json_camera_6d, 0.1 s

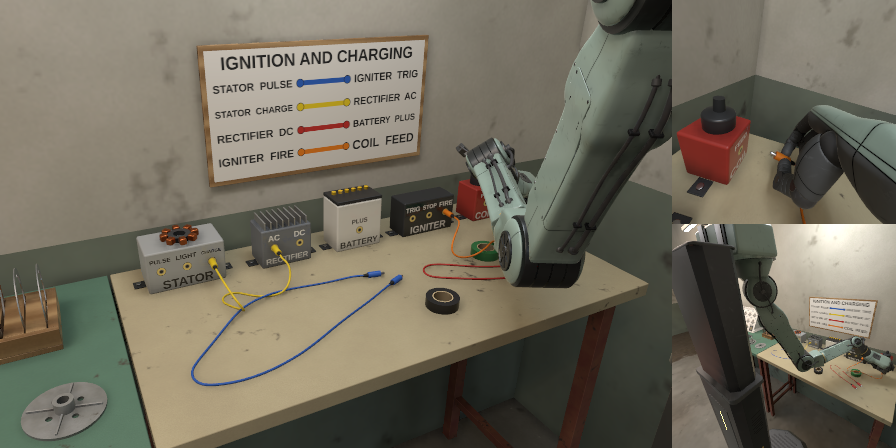R 404 -25 1296, 0 65 76, 92 -29 25, 0, tips 22 44 128, 25 66 131, 8 54 75, -13 52 68. Base. Camera 562, 1 -91 -42
{"arm": {"position": [0.404, -0.025, 1.296], "rotation": [-0.383, -0.701, 0.602, 0.924, -0.291, 0.249], "gripper": 0.000, "thumb": [0.022, 0.044, 0.128], "index": [0.025, 0.066, 0.131], "middle": [0.008, 0.054, 0.075], "ring": [-0.013, 0.052, 0.068]}, "base": [0.000, 0.000, 0.000]}

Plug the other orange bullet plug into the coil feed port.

{"arm": {"position": [0.398, -0.025, 1.308], "rotation": [-0.372, -0.612, 0.698, 0.927, -0.287, 0.243], "gripper": 0.000, "thumb": [0.027, 0.067, 0.114], "index": [0.031, 0.043, 0.114], "middle": [0.008, 0.054, 0.076], "ring": [-0.013, 0.051, 0.068]}, "base": [0.000, 0.000, 0.000]}
